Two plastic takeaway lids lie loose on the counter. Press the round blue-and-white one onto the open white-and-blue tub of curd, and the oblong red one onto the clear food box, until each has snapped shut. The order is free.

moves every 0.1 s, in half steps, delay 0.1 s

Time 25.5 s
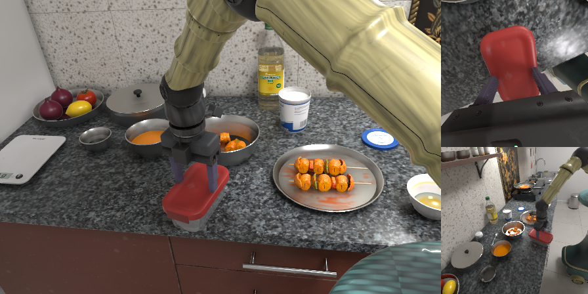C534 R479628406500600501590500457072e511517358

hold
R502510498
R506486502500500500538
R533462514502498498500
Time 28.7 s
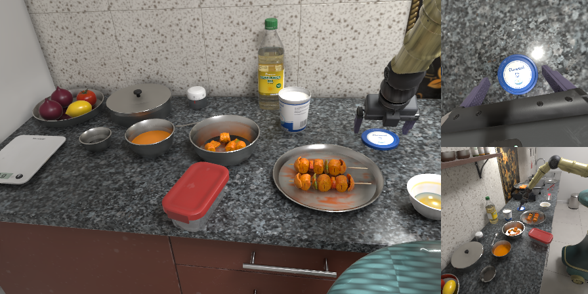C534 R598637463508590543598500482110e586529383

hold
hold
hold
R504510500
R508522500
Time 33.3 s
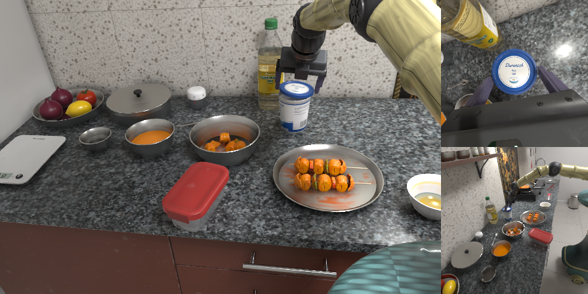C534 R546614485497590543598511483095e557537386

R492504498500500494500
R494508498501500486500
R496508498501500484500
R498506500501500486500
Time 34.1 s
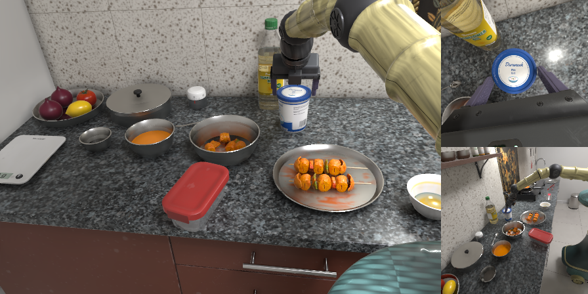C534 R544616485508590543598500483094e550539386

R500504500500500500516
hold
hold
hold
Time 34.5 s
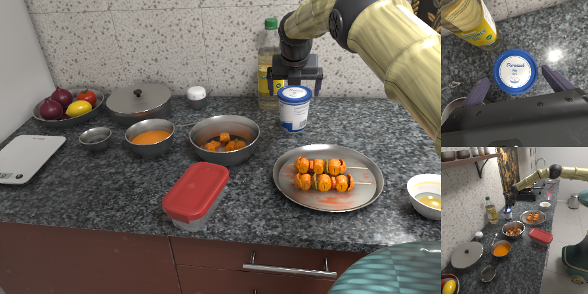C534 R544616485508590543598500483110e550539386

R502496502
R503486516
R504478528
R503482522
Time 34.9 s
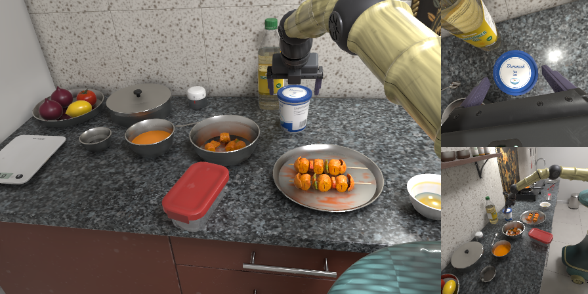C534 R544614487508590543599499483110e551544387

R502492508
hold
R500498500500500502462
hold
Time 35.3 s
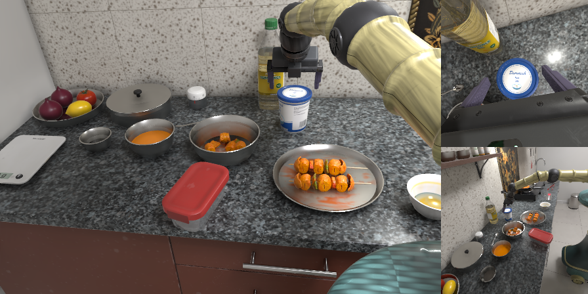C534 R545613489508590543598499483110e551546387

R500500500500500500500
hold
R500500498
R502506500
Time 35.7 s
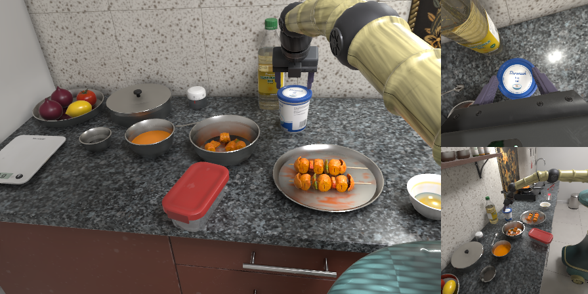C534 R545613489508590543599500483072e551546387

R502514500
R500520500
R498522500
R500528498
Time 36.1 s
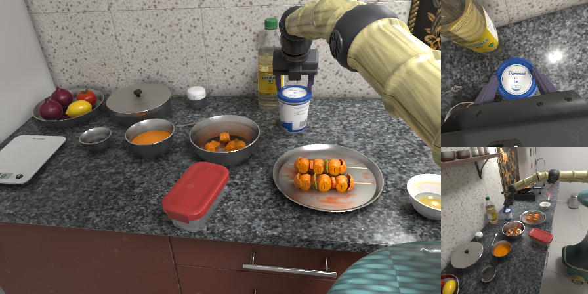C534 R545615489508590544598500483072e551548388

R500534498
R500536498
hold
hold
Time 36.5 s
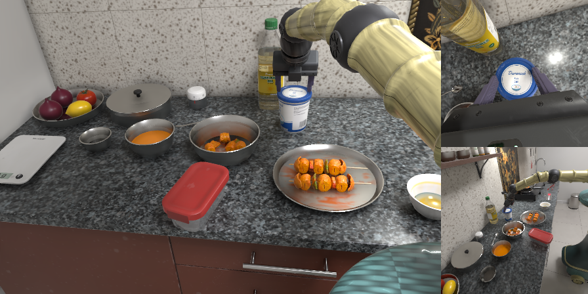C534 R545615489508589545599500483072e551548388

R500512500
R500488498496500500538
R502454492
R503420482
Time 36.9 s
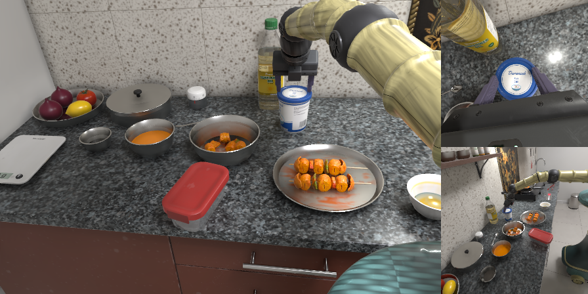C534 R545615489508590543599500483073e551547387

R504414468
R504426460
R504446464
R504462470e509442477
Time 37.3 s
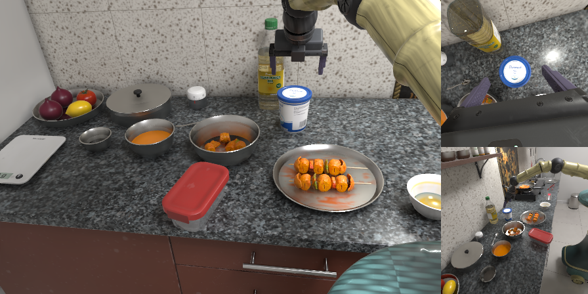C534 R546599484508590544599500483110e552527382

R503480484
hold
R500500500
hold
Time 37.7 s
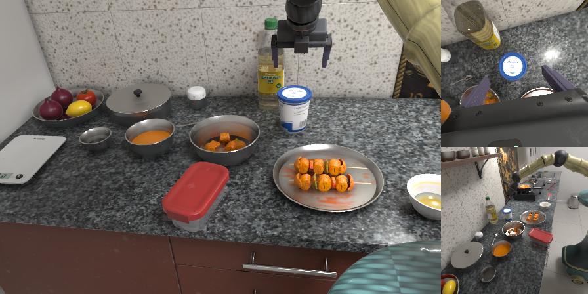C534 R546594480508590544599500483110e553520379

hold
hold
hold
hold
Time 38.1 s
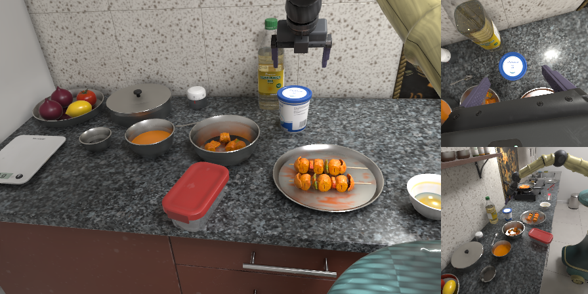C534 R546594480508590543599500483110e553520379

hold
hold
hold
hold
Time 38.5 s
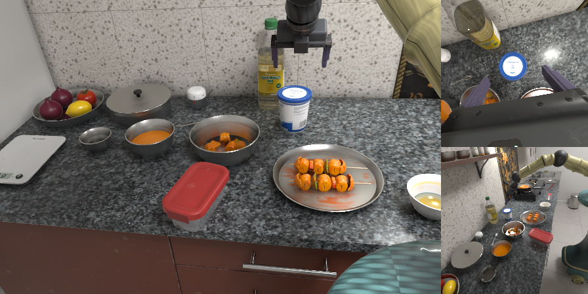C534 R546594480508590543599500483110e553520379

done
